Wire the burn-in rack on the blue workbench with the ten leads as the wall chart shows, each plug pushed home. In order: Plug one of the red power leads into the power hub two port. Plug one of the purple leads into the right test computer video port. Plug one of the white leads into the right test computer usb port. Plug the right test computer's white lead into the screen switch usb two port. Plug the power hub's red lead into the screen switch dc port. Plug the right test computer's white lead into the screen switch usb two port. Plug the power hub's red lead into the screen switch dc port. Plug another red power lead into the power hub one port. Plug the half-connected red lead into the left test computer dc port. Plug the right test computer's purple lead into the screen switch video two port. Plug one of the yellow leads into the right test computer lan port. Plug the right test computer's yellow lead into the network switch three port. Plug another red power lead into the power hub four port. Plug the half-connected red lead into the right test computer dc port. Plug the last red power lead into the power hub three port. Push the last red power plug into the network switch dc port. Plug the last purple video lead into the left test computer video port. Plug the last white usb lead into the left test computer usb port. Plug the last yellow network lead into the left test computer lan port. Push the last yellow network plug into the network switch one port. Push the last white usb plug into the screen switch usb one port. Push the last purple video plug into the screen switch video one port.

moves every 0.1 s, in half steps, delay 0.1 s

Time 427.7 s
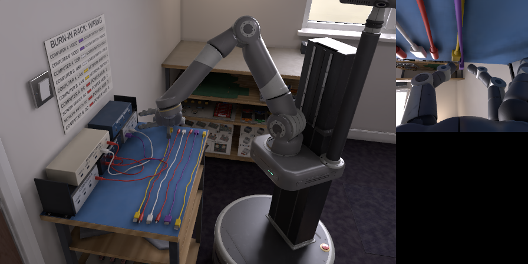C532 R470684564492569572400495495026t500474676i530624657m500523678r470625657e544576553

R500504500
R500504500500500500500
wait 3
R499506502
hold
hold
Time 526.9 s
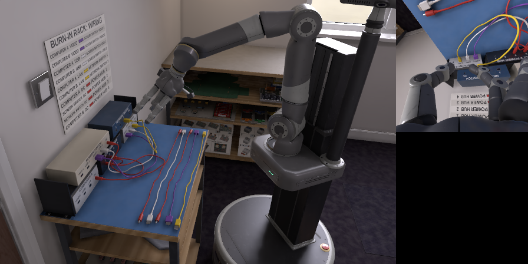C532 R464649537459590517459498409032t500471675i530625657m500526678r470625657e586558516

R510498495498484487500
R505500497499490491500
R501500498
hold
hold
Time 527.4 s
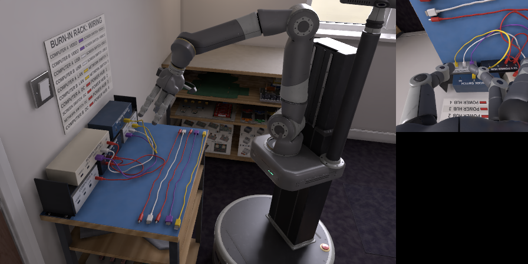C532 R466648536464593512467500405032t500471675i530625657m500526678r470625657e585558517

Rt500500501m500501501
Rt500491504m500510503
Rt500470507m500530506
Rt500451504m500550503
Rt500447497m500552497
Rm500535494
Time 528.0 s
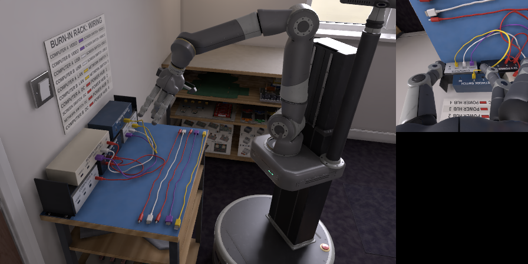C532 R466648536464593512467500405122t500429682i530625657m500574683r470625657e585558517

Rt500478493m500517495
hold
Rt500495498
R501500498t500502499m500497499
R499502485499494497500t500511500m500488500
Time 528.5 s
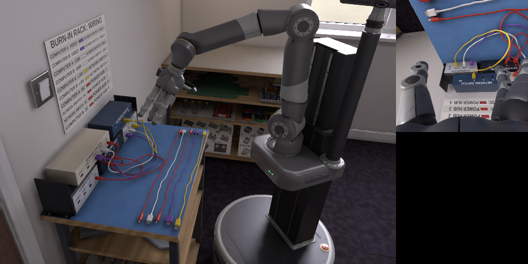C532 R466648536464593512467500406153t500409676i530625657m500589678r470625657e585558517

R498506468499484497500t500511500m500488500
R497510451497476495500t500511500m500489500
R499510439497470495500t500508499m500489499
R497512432498466493500t500507500m500489500
R497514425496464492500t500506500m500489500
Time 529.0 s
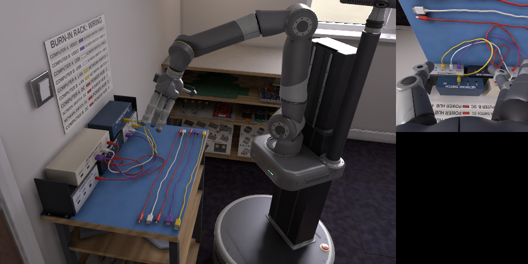C532 R465651519468595501494499400120t500425676i530625657m500568678r470625657e583558518

R496514423496464492500t500507500m500488500
R496514423496464492500t500507499m500488500
R495514420499462491500t500508499m500488500
R494514422499462491500t500508499m500488500
R496514423499464491500t500509500m500488495
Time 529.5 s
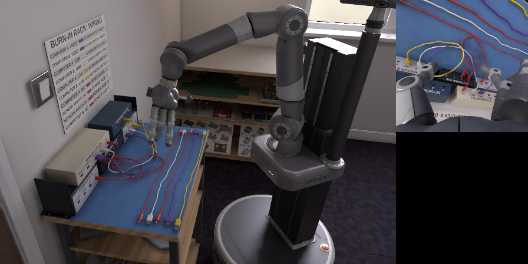C532 R464655499476597491526497404094t500435676i530625657m500551678r470625657e574559521

R496514423499464491500t500509500m500488489
R496516423501464492500t500510500m500487483
R496516423500464494500t500510500m500489487e444516515
R495514420500462494500t500510499m500490493
R494514422503462492500t500512492m500490498
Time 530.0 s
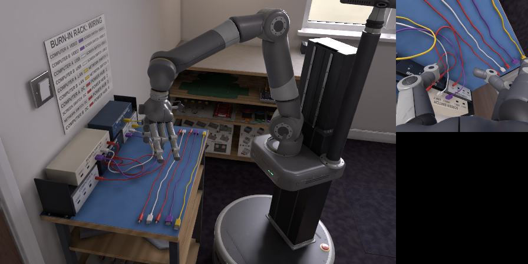C532 R463659478488598485558495419061t500448676i530625657m500532661r470625657e558563525

R495516420503464492500t500512488m500487500
R497516421503464492500t500512484m500489500
R497518421504464493500t500511488m500495499
R495518420504464495500t500509493m500497499
R495518420504462495500t500507498m500498500
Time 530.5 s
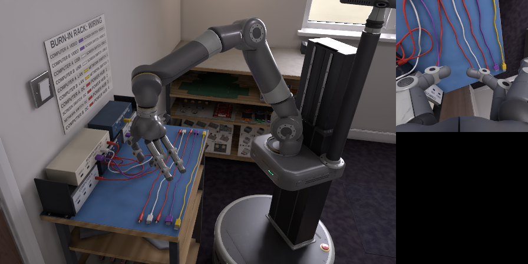C532 R462664455501599487582492444029t500467657i530625657m500519660r470625657e539572521

R497516421506462496500t500505500
R497518421506464496500t500505501
R497518421506464496500t500507501
R497516421506464496500
R498518423507466498500t500506500
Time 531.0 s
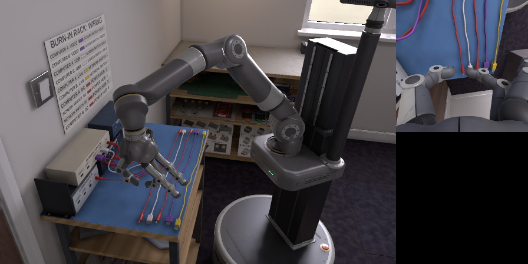C532 R461669434509599495597490476019t500475658i530625657m500517660r470625657e524585507

R499530445504474499500t500505500
R498540468503484499500t500502499i500498501m500496498r500499501
R498536487t500502500i500501500m500501500r500499500
R501528496m500501500r500499500
R499514502t500501500i500501499r500501499
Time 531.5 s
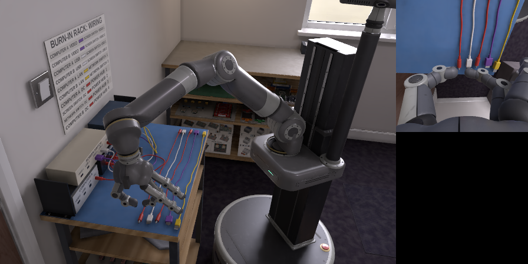C532 R461677425511599499599489490014t500479658i530625656m500517660r470623658e519592499

R499504502
hold
hold
hold
R501512517
